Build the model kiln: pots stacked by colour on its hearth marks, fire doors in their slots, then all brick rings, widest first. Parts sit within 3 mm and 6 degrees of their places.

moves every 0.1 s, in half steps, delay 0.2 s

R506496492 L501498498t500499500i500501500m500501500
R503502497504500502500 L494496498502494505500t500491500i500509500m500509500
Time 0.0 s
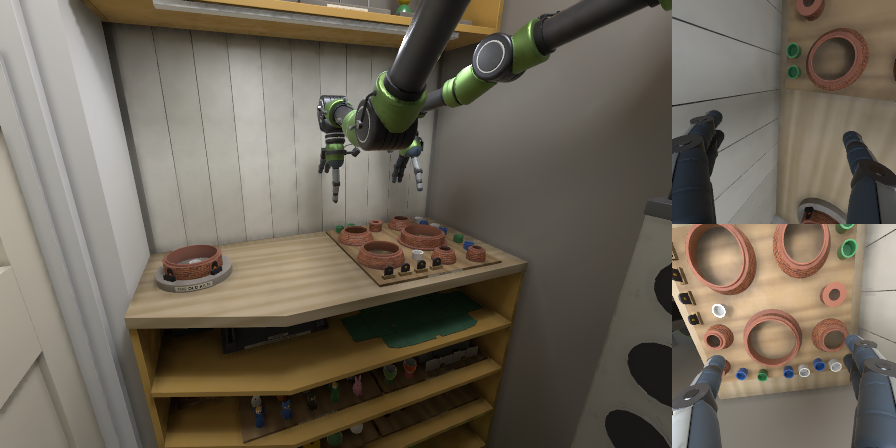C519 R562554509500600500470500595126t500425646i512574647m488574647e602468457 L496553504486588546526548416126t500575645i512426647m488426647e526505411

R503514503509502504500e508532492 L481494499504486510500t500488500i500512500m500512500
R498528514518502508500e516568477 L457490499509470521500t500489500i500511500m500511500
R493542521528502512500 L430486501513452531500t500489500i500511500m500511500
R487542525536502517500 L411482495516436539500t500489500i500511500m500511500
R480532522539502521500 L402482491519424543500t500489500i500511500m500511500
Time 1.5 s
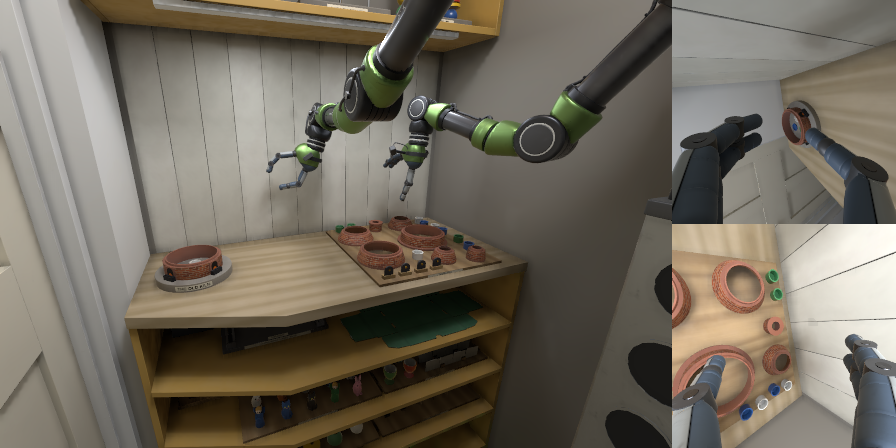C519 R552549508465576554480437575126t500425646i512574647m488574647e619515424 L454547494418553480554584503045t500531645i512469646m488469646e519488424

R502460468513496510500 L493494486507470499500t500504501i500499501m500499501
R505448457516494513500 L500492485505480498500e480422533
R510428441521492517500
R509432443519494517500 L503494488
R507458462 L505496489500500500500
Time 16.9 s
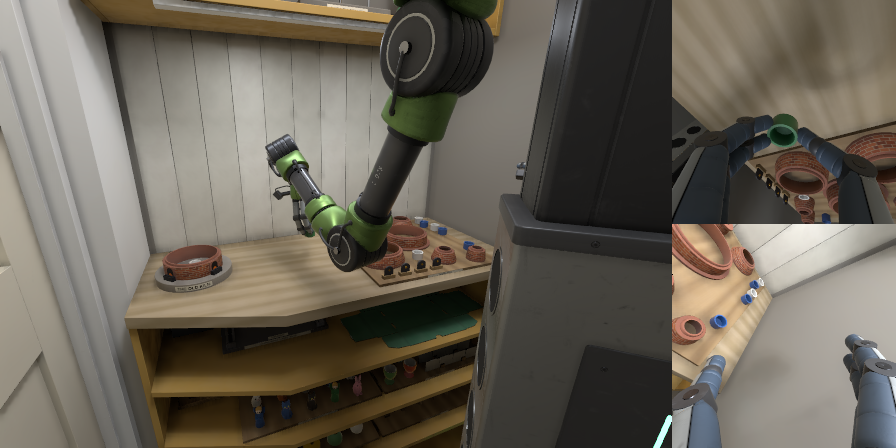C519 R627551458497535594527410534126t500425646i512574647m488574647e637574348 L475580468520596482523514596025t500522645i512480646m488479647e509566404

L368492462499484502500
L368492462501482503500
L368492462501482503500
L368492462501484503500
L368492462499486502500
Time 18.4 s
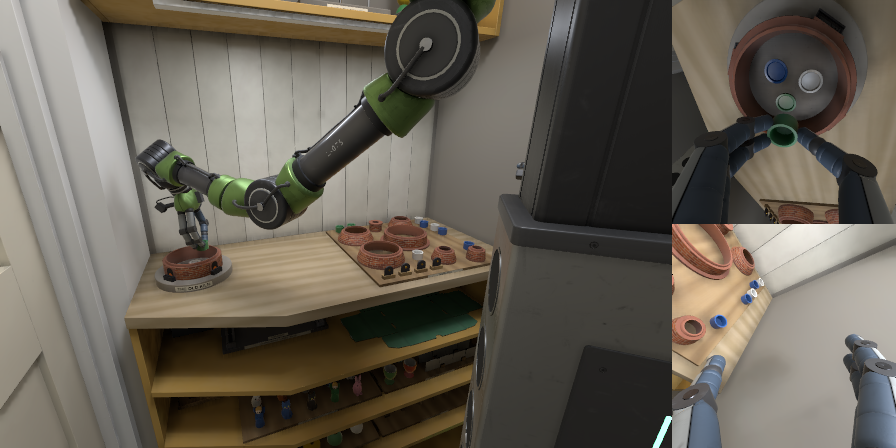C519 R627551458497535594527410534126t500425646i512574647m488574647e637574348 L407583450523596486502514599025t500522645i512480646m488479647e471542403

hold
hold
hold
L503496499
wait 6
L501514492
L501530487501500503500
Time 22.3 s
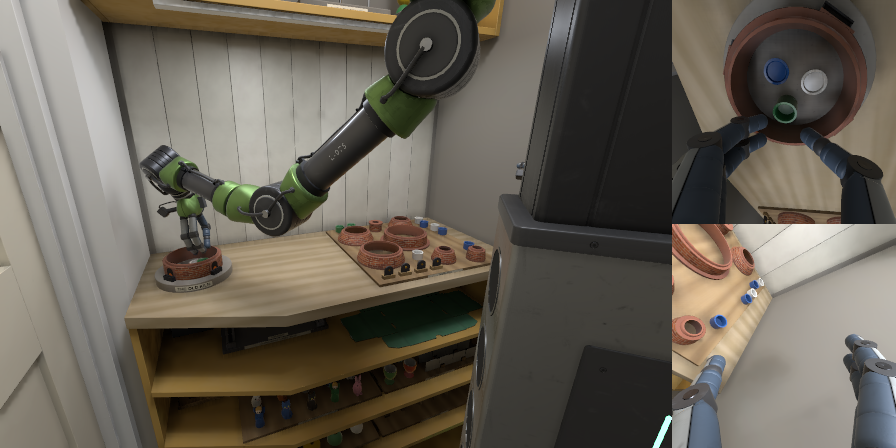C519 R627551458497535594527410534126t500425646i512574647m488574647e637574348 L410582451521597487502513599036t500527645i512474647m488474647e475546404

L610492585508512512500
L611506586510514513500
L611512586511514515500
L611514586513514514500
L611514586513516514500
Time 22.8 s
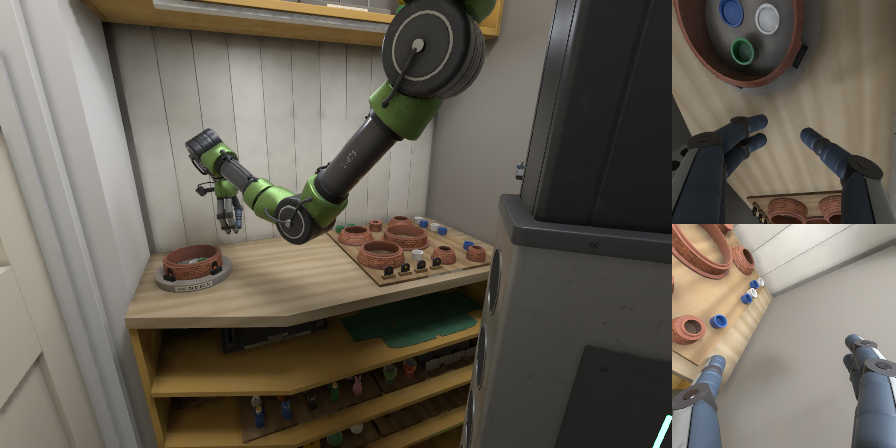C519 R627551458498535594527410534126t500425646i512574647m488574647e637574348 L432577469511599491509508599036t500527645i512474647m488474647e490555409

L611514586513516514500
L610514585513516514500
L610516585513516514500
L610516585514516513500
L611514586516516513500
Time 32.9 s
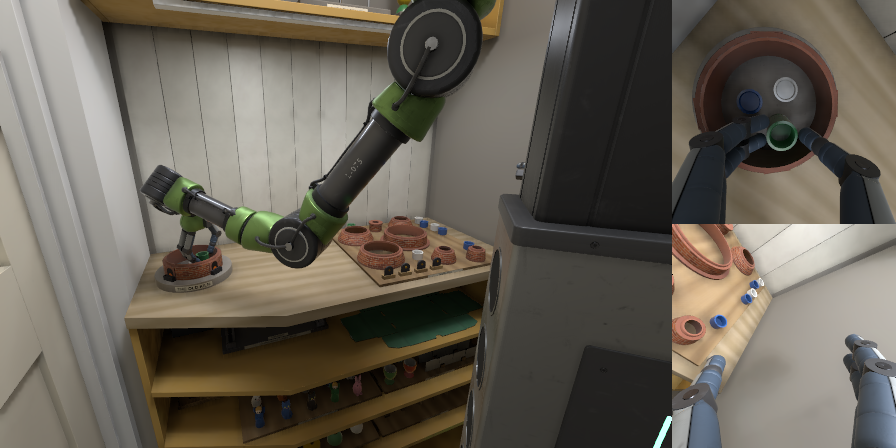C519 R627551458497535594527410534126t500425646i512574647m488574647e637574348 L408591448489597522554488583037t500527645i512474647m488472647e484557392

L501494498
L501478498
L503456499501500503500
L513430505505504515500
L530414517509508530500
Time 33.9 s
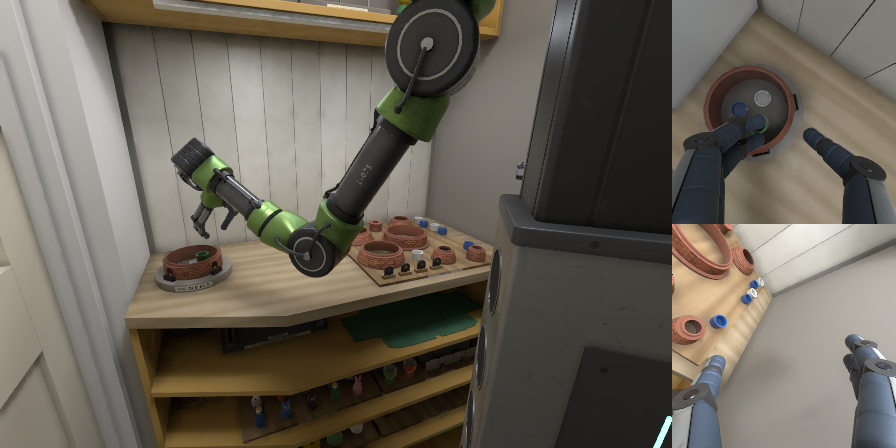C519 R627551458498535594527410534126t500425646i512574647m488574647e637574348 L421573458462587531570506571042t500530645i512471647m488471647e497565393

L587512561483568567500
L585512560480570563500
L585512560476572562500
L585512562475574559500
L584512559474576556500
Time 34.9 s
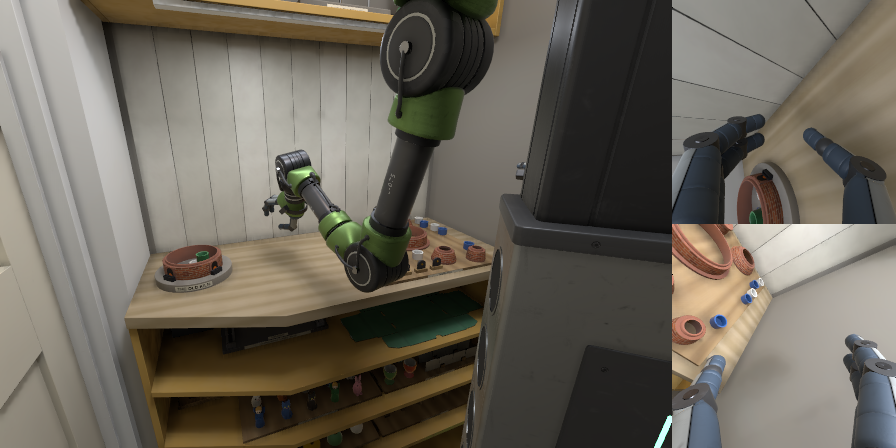C519 R627551458497535594527410534126t500425646i512574647m488574647e637574348 L457578487449555566552581472042t500530645i512471647m488471647e522572392

L580510562467578547500
L580508562467578547500
L580508562465578546500
L580508562463578547500
L578508561461578546500
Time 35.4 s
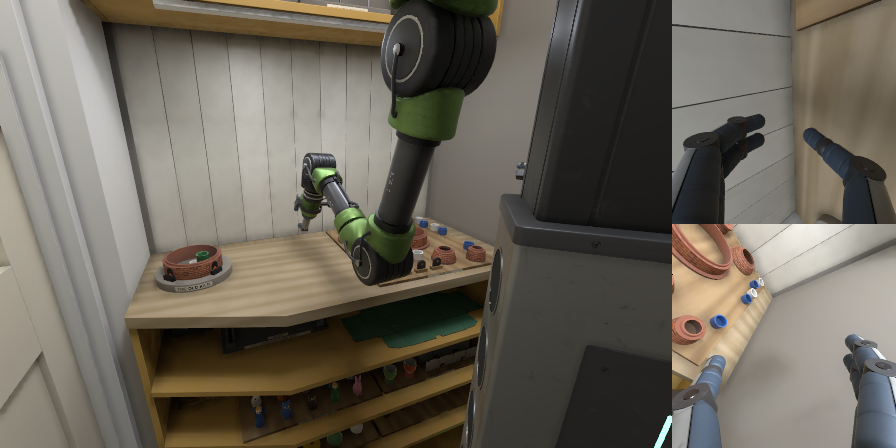C519 R627551458497535594527410534126t500425646i512574647m488574647e637574348 L475580501471558576494578438042t500530645i512471647m488471647e524571398

L578506561457576545500
L578506561455574544500
L580506562452574543500
L579506564448572541500
L586506569443568537500
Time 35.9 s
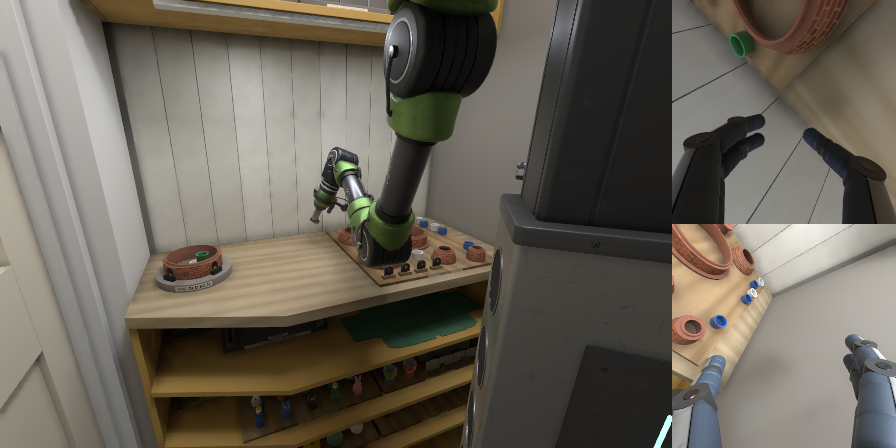C519 R627551458497535594527410534126t500425646i512574647m488574647e637574348 L493583515490575565435544439042t500530645i512471647m488471647e527566411

L591508573442564534500
L591510573446552525500
L581512565452538517500
L559514546464522509500
L537516526473512502500
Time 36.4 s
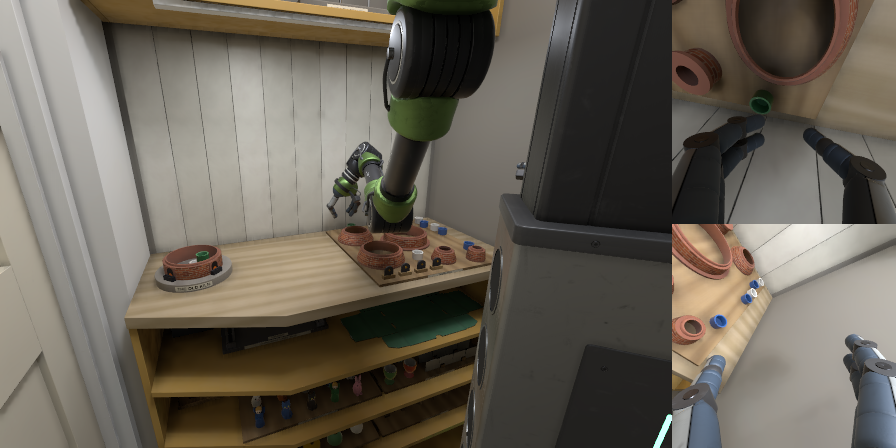C519 R627551458498535594527410534126t500425646i512574647m488574647e637574348 L511586530493594533407505465042t500530645i512471647m488471647e534553434

L518512510485506500500
hold
hold
hold
hold
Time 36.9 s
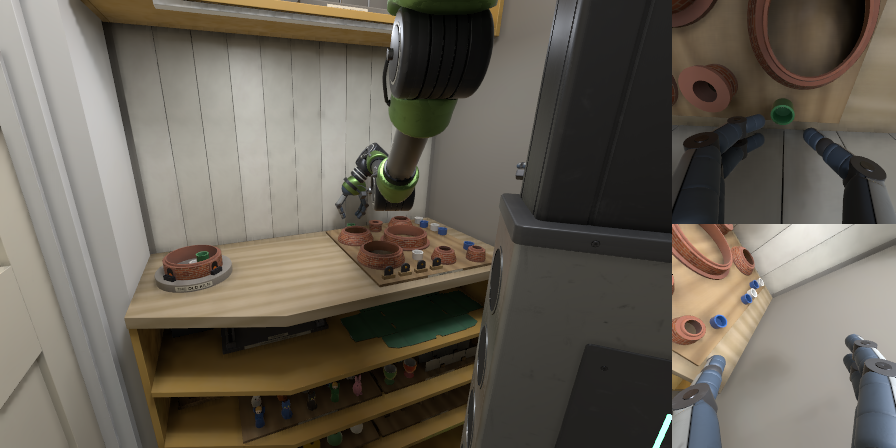C519 R627551458497535594527410534126t500425646i512574647m488574647e637574348 L516589533493598521405500470042t500530645i512471647m488471647e536546441

hold
L501498498
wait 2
L503516497
L503534497
L503546497
L502542496
L502532496
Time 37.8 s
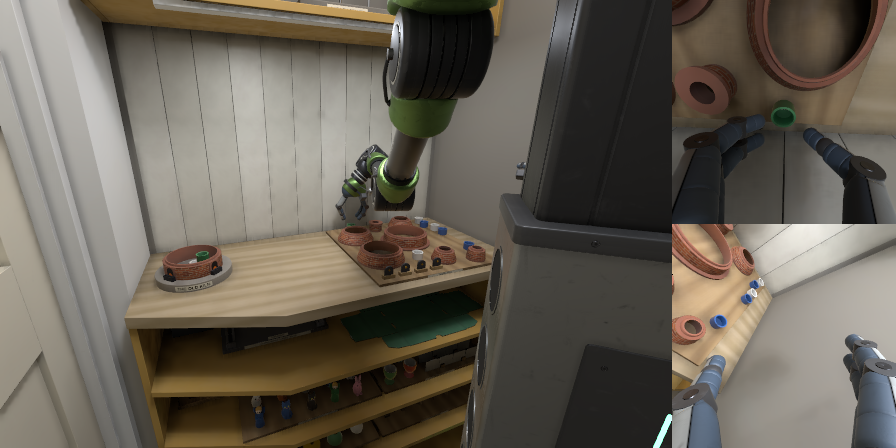C519 R627551458497535594527410534126t500425646i512574647m488574647e637574348 L516593533493598521405500470042t500530645i512471647m488471647e536546441

L502522496
L502512496
hold
hold
L499498497
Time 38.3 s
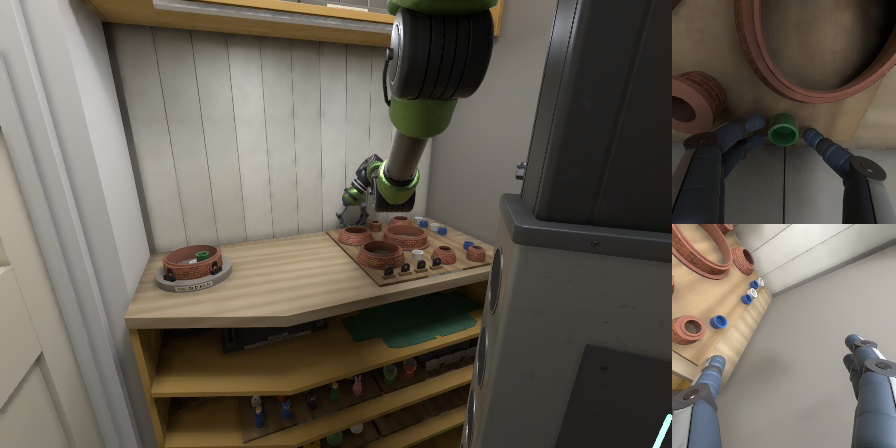C519 R627551458497535594527410534126t500425646i512574647m488574647e637574348 L517599533493598521405500470042t500530645i512471647m488471647e536547440

hold
Lt500496500i500504500m500505500
Lt500490500i500510500
Lt500493500i500510500m500505500
Lt500495500i500505500m500505500
Lt500497500i500503500m500505500
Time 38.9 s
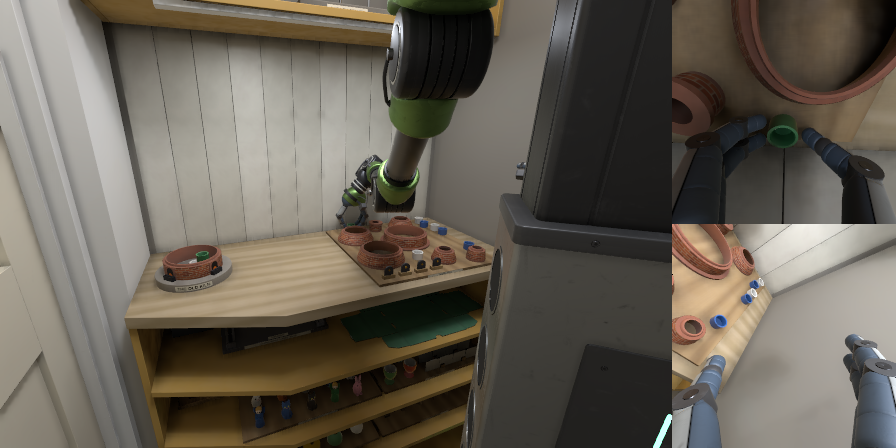C519 R627551458497535594527410534126t500425646i512574647m488574647e637574348 L516599533493598521405500470032t500524645i512476647m488475647e536547440

Lt500498500m500501500
Lt500495499i500504499m500502499
Lt500495498
L502496496t500494498i500505499m500504499
L501484498
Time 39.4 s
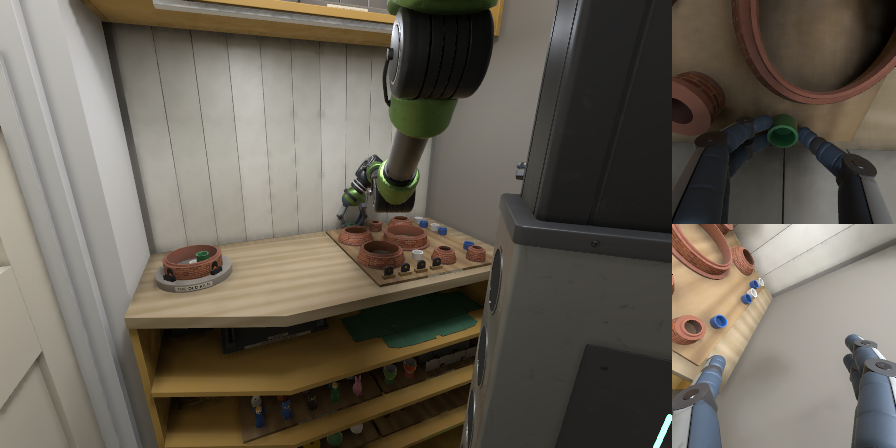C519 R627551458497535594527410534126t500425646i512574647m488574647e637574348 L516599533493598521405500470026t500522646i512479647m488478647e536547440

L498468495i500506499
L482448481i500506498m500504499
L461438464
L433446443500498500500
L411460428t500494498i500506498
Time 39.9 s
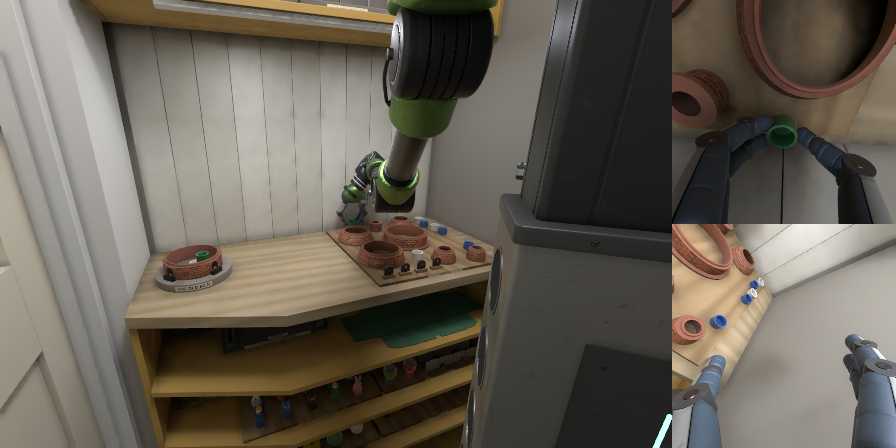C519 R627551458497535594527410534126t500425646i512574647m488574647e637574348 L515594532493597521405500470025t500521645i512480647m488478647e535549438

L399476416m500505498
L394482412500498500500i500507498
L394486412m500505499
L394486412500498500500
L394486412
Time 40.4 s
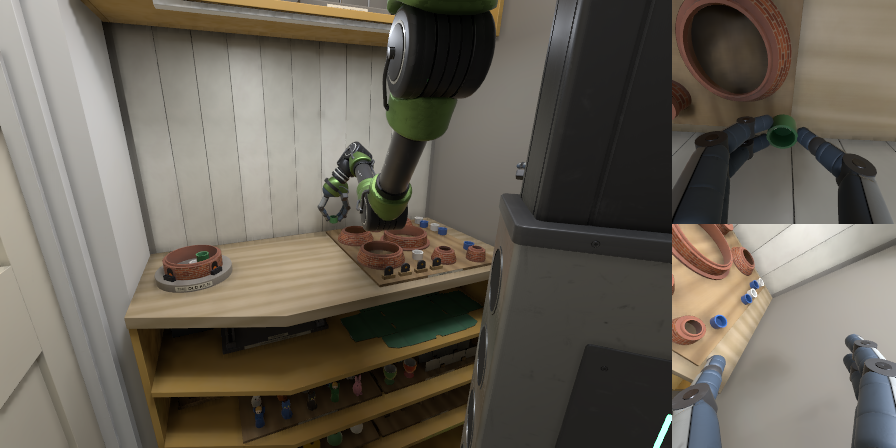C519 R627551458497535594527410534126t500425646i512574647m488574647e637574348 L495586516493597521405500469025t500521645i512480647m488479646e527558426

L394486412499498502500
L394486412499498502500
L396486413
L394484412500498500500
L394484412
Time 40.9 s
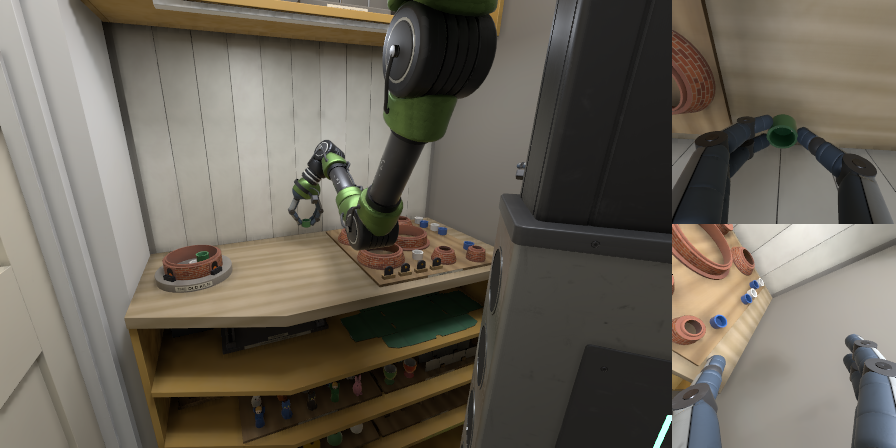C519 R627551458497535594527410534126t500425646i512574647m488574647e637574348 L471584498493597521405500468025t500521645i512480647m488479647e519563416

L394484412500496500500
L394486412
L396486413
L396486413499498502500
L394486412
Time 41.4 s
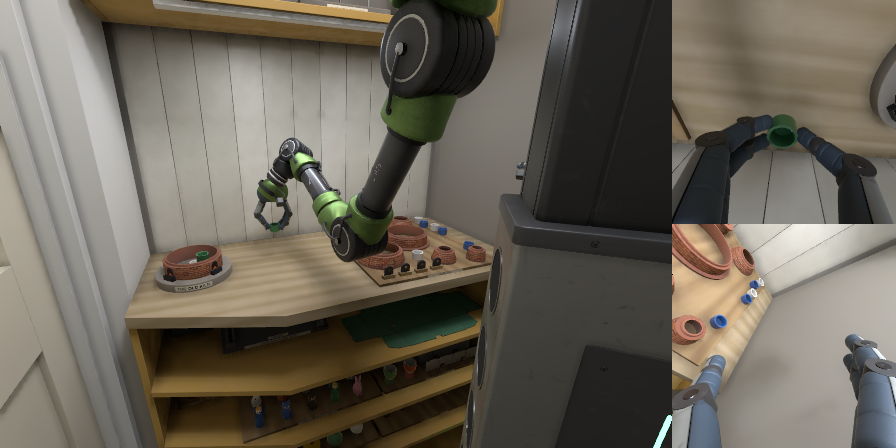C519 R627551458497535594527410534126t500425646i512574647m488574647e637574348 L448581479493597521406501466025t500521645i512480647m488479647e511565408

L394486412499498502500
L394486412
L396484413
L402484419500498500500
L414488427
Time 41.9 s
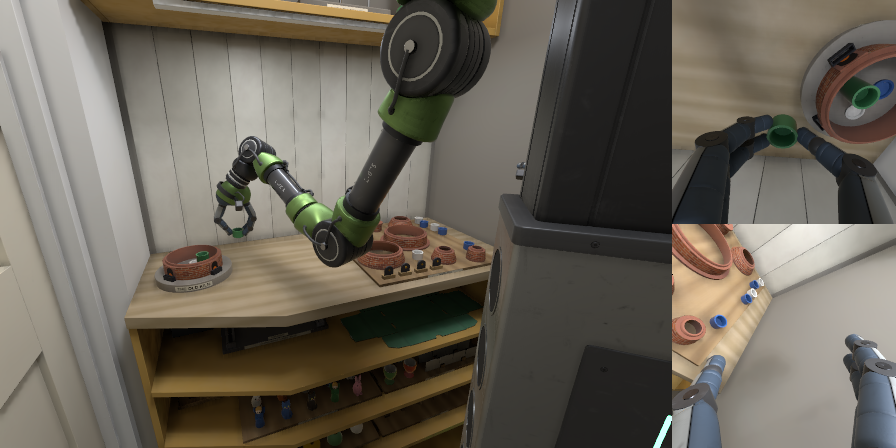C519 R627551458497535594527410534126t500425646i512574647m488574647e637574348 L424579460493598521406500465025t500521645i512480647m488479647e501563403

L435490444
L455492462
L478494480
L491496490
L500498496499500502500
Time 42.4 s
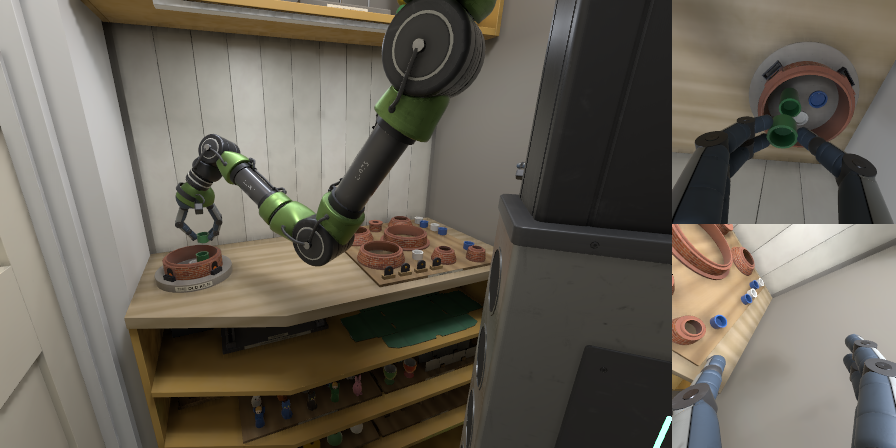C519 R627551458497535594527410534126t500425646i512574647m488574647e637574348 L408577448493598521407501465025t500521645i512480647m488479647e493560400

hold
hold
hold
hold
hold
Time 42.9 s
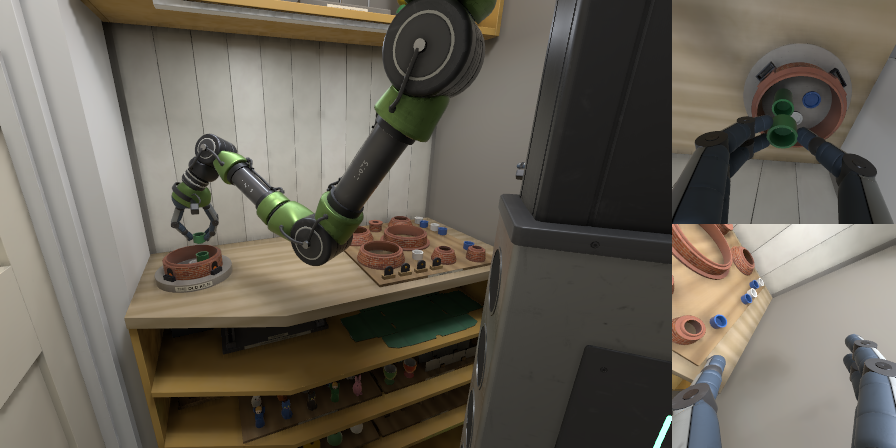C519 R627551458497535594527410534126t500425646i512574647m488574647e637574348 L408577447492598520407500464025t500521645i512480647m488479647e494561400

L502514496499500497500
L502530496498500495500
L502540496
L501538498
L501530498
L501522498
hold
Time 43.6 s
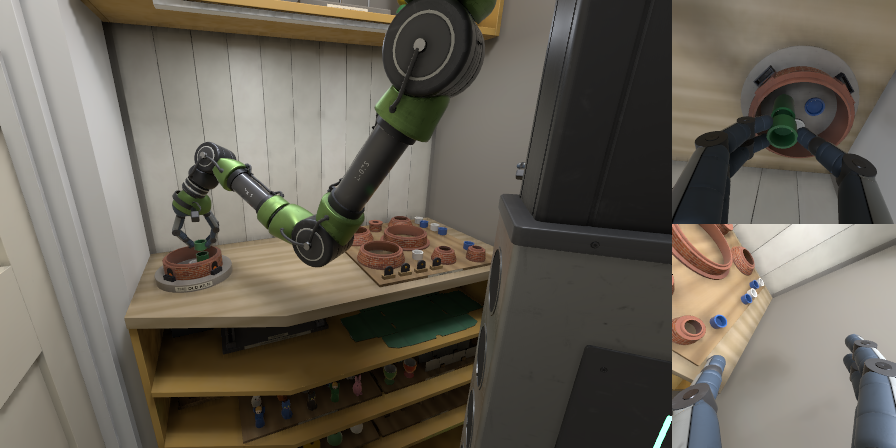C519 R627551458497535594527410534126t500425646i512574647m488574647e637574348 L408583447495598519407502464025t500521645i512480647m488479647e495561399

hold
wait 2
Lt500497499i500504499m500502499
Lt500499500i500501500m500501500
Lt500501500i500498500m500498500
Lt500503500i500497500m500497500
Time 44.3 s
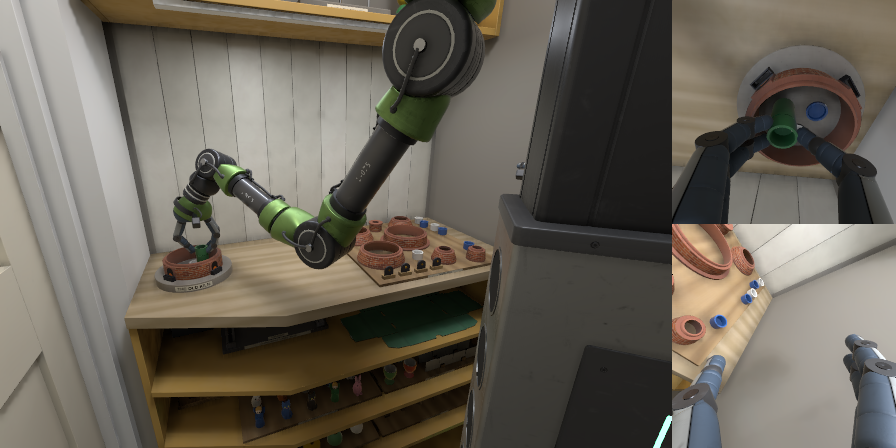C519 R627551458497535594527410534126t500425646i512574647m488574647e637574348 L408586447494598519407502464025t500522645i512480647m488478647e495562399

Lt500504500i500496500m500496500
Lt500507500i500492500m500494500
Li500494500
hold
hold
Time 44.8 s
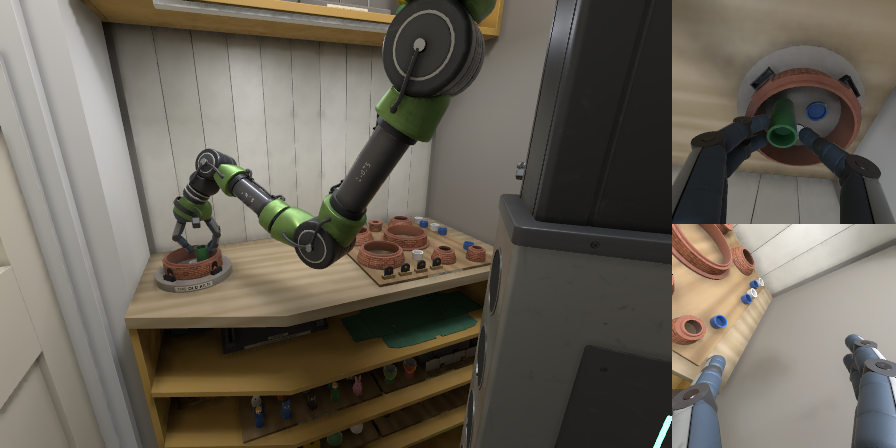C519 R627551458497535594527410534126t500425646i512574647m488574647e637574348 L408586447494598519407502464037t500527645i512474647m488473647e495562399

hold
L501488498
L501468498
L512446498
L530430500
L560432506500504500500
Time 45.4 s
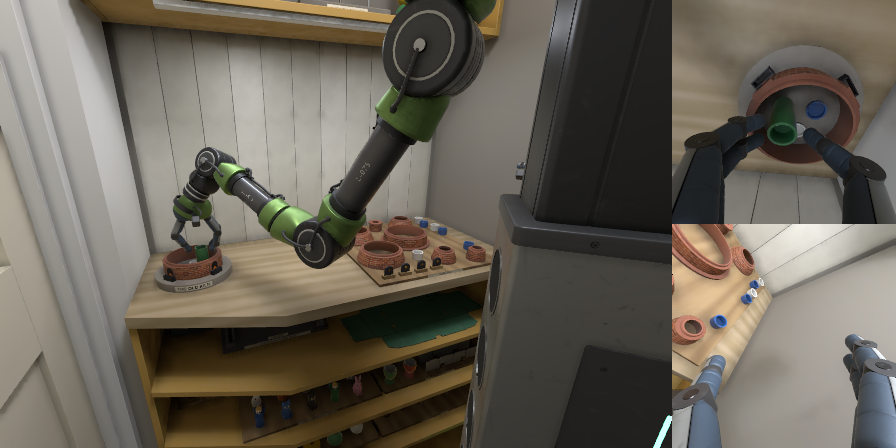C519 R627551458497535594527410534126t500425646i512574647m488574647e637574348 L408582447494598519407502465042t500530645i512471647m488471647e494561400

L593450511500508500500
L618476513500516500500
L631496514500522500500
L633508515500530500500
L635512515501534498500
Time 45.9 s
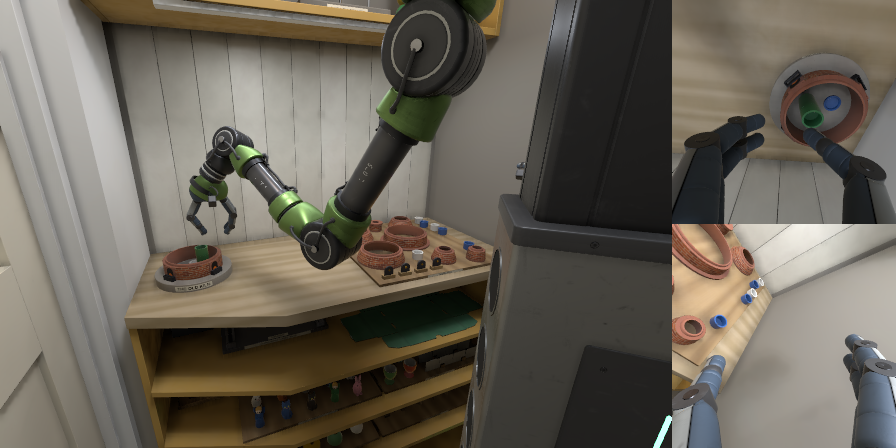C519 R627551458498535594527410534126t500425646i512574647m488574647e637574348 L425573450495598520405501470042t500530645i512471647m488471647e503566399

L633512515501538498500
L633512515501538498500
L633512515500538500500
L633512515501538498500
L633512515501538498500
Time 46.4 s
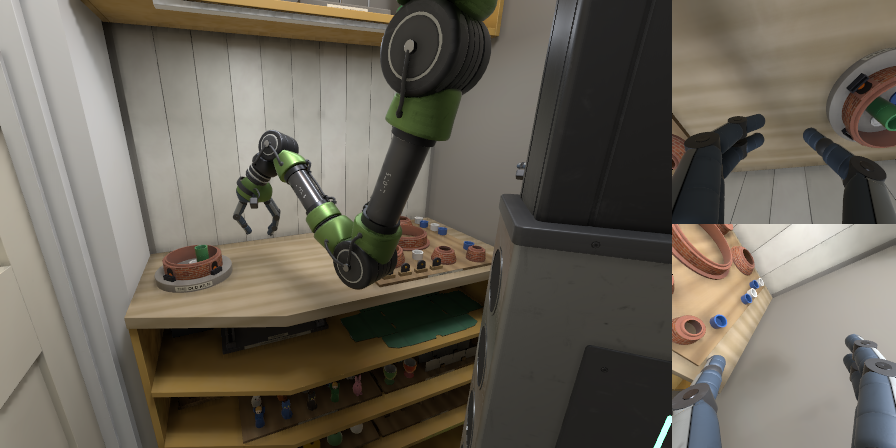C519 R627551458497535594527410534126t500425646i512574647m488574647e637574348 L454575453500598520400501496042t500530645i512471647m488471647e520572391

L633512515503538499500
L633512515503540499500
L633512515503540499500
L633512515501540498500
L632512517501538498500
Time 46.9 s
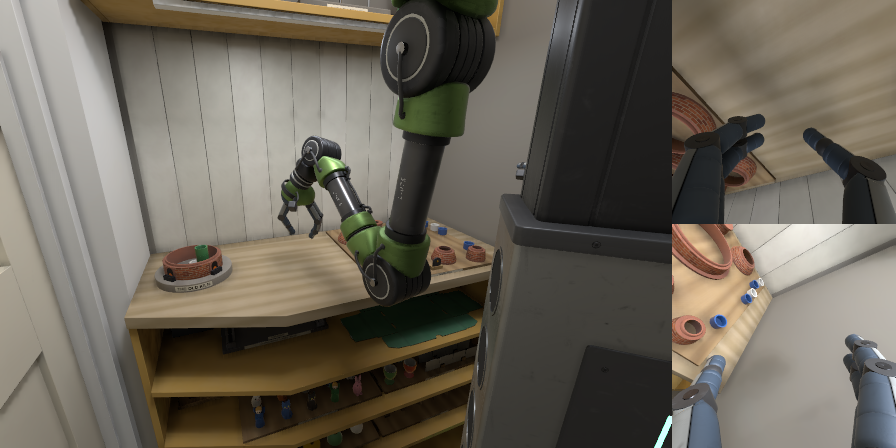C519 R627551458498535594527410534126t500425646i512574647m488574647e637574348 L483578457505598520403500525042t500530645i512471647m488471647e532575380

L632514517501538498500
L632512517503538499500
L633512515503538499500
L633512515501538498500
L632512517501538498500
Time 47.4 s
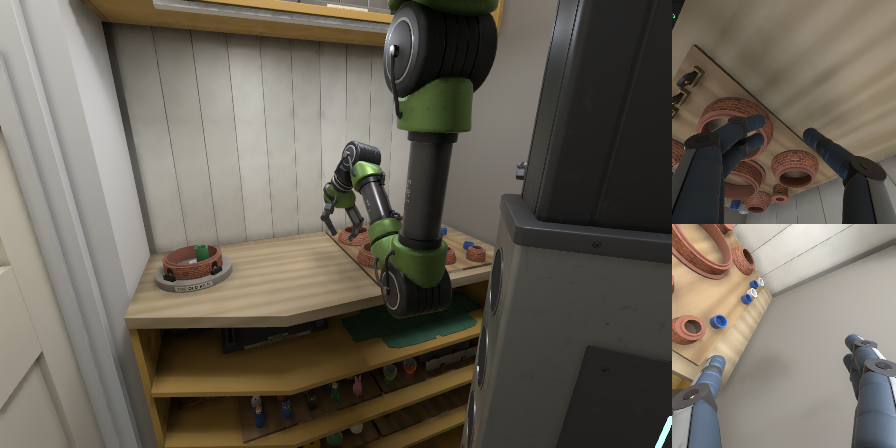C519 R627551458497535594527410534126t500425646i512574647m488574647e637574348 L512581461511598518414500551042t500530645i512471647m488471647e536575371

L632514517501538498500
L634514517502534496500
L634514517502530496500
L627512517501522498500
L616514514501516498500
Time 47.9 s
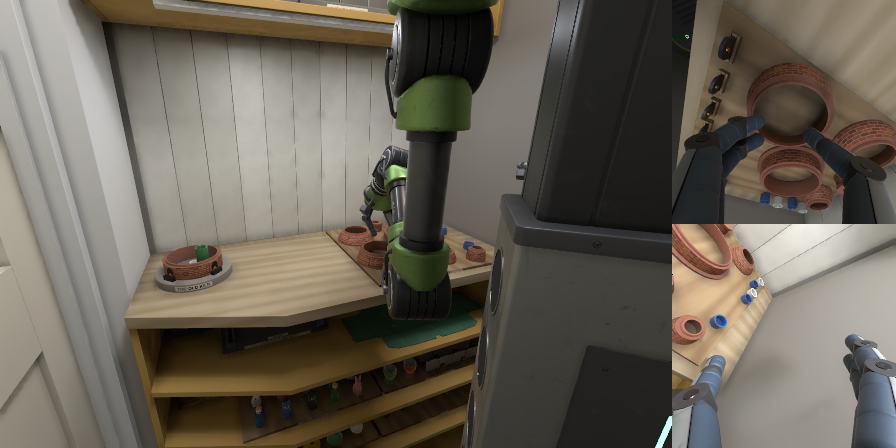C519 R627551458497535594527410534126t500425646i512574647m488574647e637574348 L541584465516598515431500573042t500530645i512471647m488471647e536575371

L593516511
L562520507
L535516504
hold
L504502500
